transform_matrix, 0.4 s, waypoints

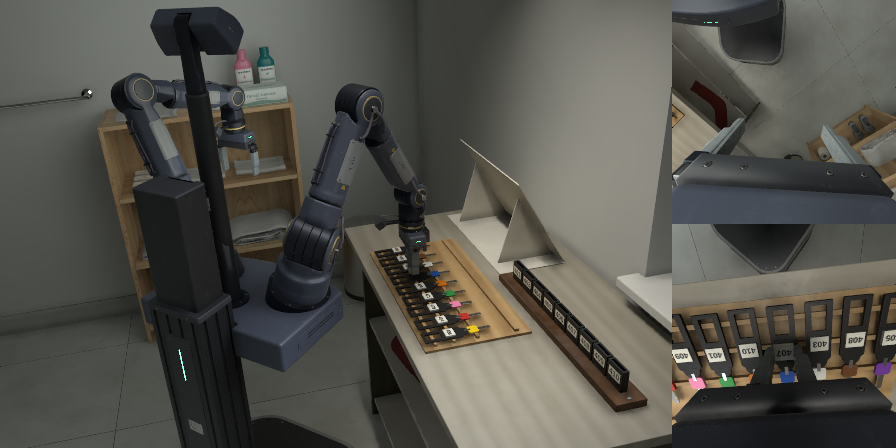R 375 -306 52, 0 0 -100, 72 69 0, 27. L 357 267 272, 0 0 -100, 0 100 0, 110. Base. Camera -1050 -1055 955, 74 52 -43, 54 -84 -8
right matrix: -0.691 0.723 0.001 0.375 0.723 0.691 -0.001 -0.306 -0.002 0.000 -1.000 0.052; gripper: 0.027
left matrix: -1.000 0.000 -0.002 0.357 0.000 1.000 -0.001 0.267 0.002 -0.001 -1.000 0.272; gripper: 0.110
base: 0.000 0.000 0.000

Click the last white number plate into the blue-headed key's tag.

right matrix: -0.703 0.711 0.000 0.374 0.711 0.703 -0.001 -0.305 -0.001 0.000 -1.000 0.041; gripper: 0.000
left matrix: -1.000 0.000 -0.001 0.357 0.000 1.000 -0.001 0.266 0.001 -0.001 -1.000 0.272
